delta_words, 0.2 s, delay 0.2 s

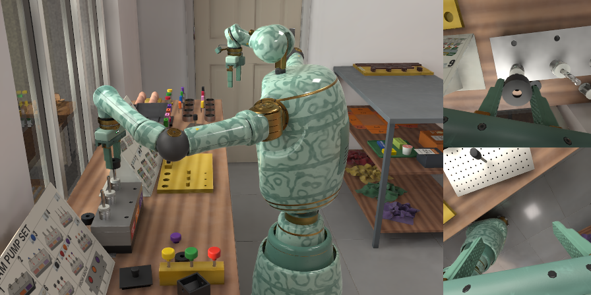R 56 554 2169, 0 100 0, 32 0 95, 110. L -350 635 1450, 0 100 0, -31 0 -95, 41. Base. Camera 807, 0 37 93, 100 0 0

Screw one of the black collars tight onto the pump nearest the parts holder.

R right 0 L down 46 away 1 tipaway 0 close 10 B500500500
